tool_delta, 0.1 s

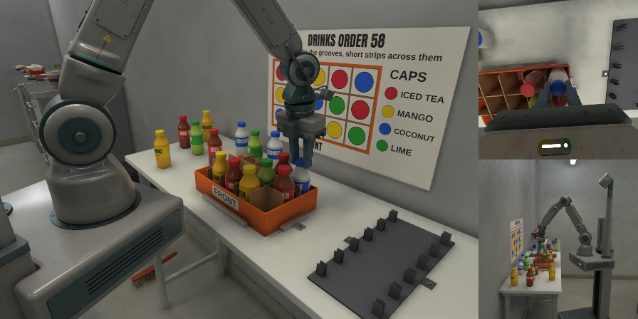R 145 298 682, 9 99 7, 62 0 -78, 28. Base. Camera 434, -1 39 92, 100 2 0

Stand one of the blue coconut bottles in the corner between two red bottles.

R499500506500500500515 B500500500
